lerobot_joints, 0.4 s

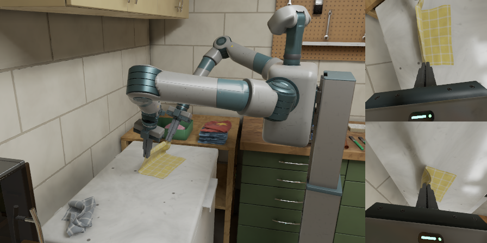R joints 113 26 -144 107 -76 12 153, 626 -78 98, 20 50 -84, -98 6 -20, 2. L joints 104 36 -124 110 -99 46 -14, 628 144 99, 24 -22 -94, -97 -2 -24, 2. Torso joints 764. Base. Camera -34 1243 665, 38 -87 -30, -91 -40 1
{"right_j1.pos": 112.6, "right_j2.pos": 26.4, "right_j3.pos": -143.6, "right_j4.pos": 107.3, "right_j5.pos": -75.6, "right_j6.pos": 11.8, "right_j7.pos": 153.5, "right_grip.pos": 1, "left_j1.pos": 104.3, "left_j2.pos": 36.2, "left_j3.pos": -123.9, "left_j4.pos": 109.9, "left_j5.pos": -99.4, "left_j6.pos": 45.9, "left_j7.pos": -13.5, "left_grip.pos": 1, "t1.pos": 763.8, "forward.pos": 0.0, "left.pos": 0.0, "turn_left.pos": 0.0}

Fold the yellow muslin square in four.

{"right_j1.pos": 101.4, "right_j2.pos": 36.1, "right_j3.pos": -126.1, "right_j4.pos": 113.1, "right_j5.pos": -106.2, "right_j6.pos": 27.2, "right_j7.pos": 174.4, "right_grip.pos": 0, "left_j1.pos": 102.6, "left_j2.pos": 38.3, "left_j3.pos": -123.3, "left_j4.pos": 116.5, "left_j5.pos": -112.8, "left_j6.pos": 47.3, "left_j7.pos": -2.2, "left_grip.pos": 0, "t1.pos": 762.7, "forward.pos": 0.0, "left.pos": -0.1, "turn_left.pos": 0.0}
